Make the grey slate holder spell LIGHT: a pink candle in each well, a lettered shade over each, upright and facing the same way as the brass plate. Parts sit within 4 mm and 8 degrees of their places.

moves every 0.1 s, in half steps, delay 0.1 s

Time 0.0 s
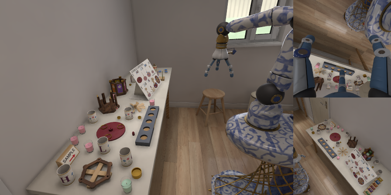C528 R607592490500600501471501404142t500418647i571541647m429541647e663518431

hold
R500494500
R500480500e500482500
R500464500e500464500
R500454500e500456500
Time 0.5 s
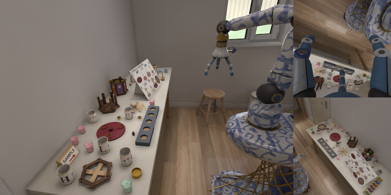C528 R607587490500600501471501404142t500418647i571541647m429541647e663514431

R500452500e500458500
R500454500e500458500
R500466500e498458501
R500484500e498470501
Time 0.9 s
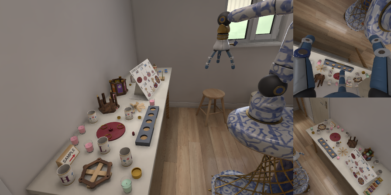C528 R607578490500600501471501404142t500418647i571541647m429541647e663505431

hold
hold
hold
hold
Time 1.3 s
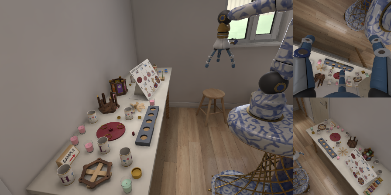C528 R607577490500600501471501404142t500418647i571541647m429541647e663504431

hold
B502501500
B506502501
B512505502
B517507503
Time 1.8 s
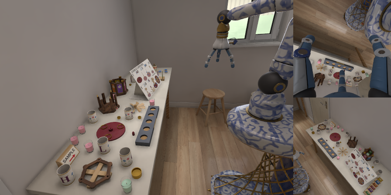C528 R604577489500600501472500404142t500418647i571541647m429541647e661504431

B522509503
B526510504
B530512504
B534514505
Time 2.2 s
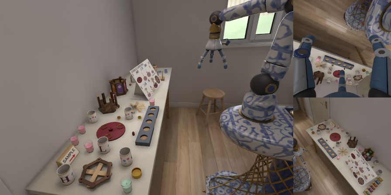C528 R591577488500600501473500404142t500418647i571541647m429541647e648504430

B538516506
B542517506
B545518507
B546519507
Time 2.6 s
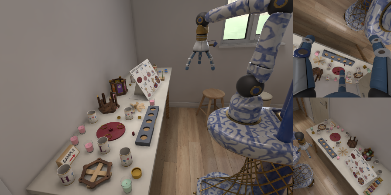C528 R570577484500600501474501403142t500418647i571541647m429541647e629504428

B548519507
B550520507
B550520508
B550520508
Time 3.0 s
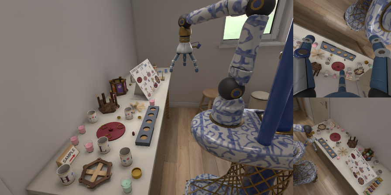C528 R546577480500600501477501403142t500418647i571541647m429541647e605504425

B550520507
B549520507
B547519507
B545518507
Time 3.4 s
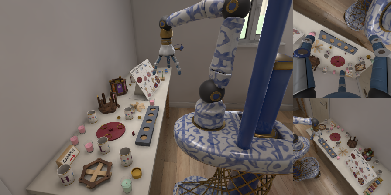C528 R521577475500600501479501402142t500418647i571541647m429541647e582504421

B542517506
B539516506
B536515505
B531513505
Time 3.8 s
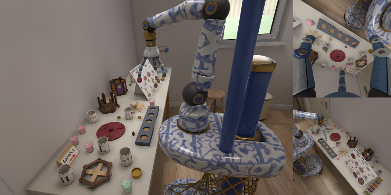C528 R501577471500600501481501402142t500418647i571541647m429541647e563504418

B527511504
B523509504
B519507503
B513505502
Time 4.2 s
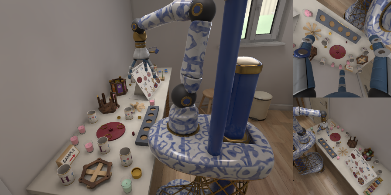C528 R489577468500600501482501402142t500418647i571541647m429541647e552504416

B508503501
hold
hold
hold
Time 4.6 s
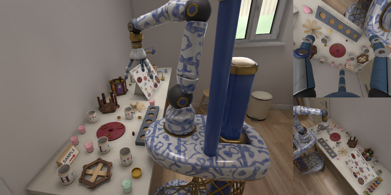C528 R487577468500600501482501402142t500418647i571541647m429541647e550504416

hold
hold
R501506508500502500500t500503500i497499500m503498500
R505514517t500509500i493496500m507496500
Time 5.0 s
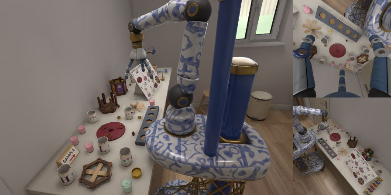C528 R488578468500600501481501402142t500419647i570541647m430540647e549504416

R505522532500504500500t500512500i490494500m510494500
R507532543500506500500t500510500i491494500m509495500
R510544557500510500500t500508500i491495500m509495500
R512552569500512500500t500506500i491495500m509495500
